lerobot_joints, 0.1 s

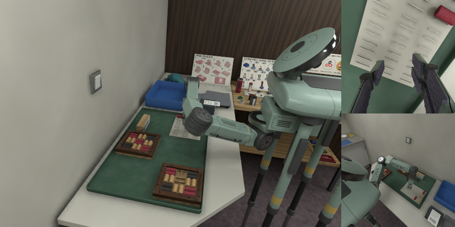R joints -35 109 75 117 66 94 -19, 581 -187 81, -1 0 -100, -91 -41 1, 50. Torso joints 546. Base. Camera 515 989 741, 13 -88 -46, -98 -18 6
{"j1.pos": -35.2, "j2.pos": 108.6, "j3.pos": 75.1, "j4.pos": 117.3, "j5.pos": 66.1, "j6.pos": 94.2, "j7.pos": -19.4, "grip.pos": 42, "t1.pos": 545.8, "forward.pos": 0.0, "left.pos": 0.0, "turn_left.pos": 0.0}

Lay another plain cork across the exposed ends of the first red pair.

{"j1.pos": -24.2, "j2.pos": 108.8, "j3.pos": 77.7, "j4.pos": 110.7, "j5.pos": 67.9, "j6.pos": 94.0, "j7.pos": -14.8, "grip.pos": 42, "t1.pos": 545.2, "forward.pos": 0.0, "left.pos": 0.1, "turn_left.pos": 0.0}
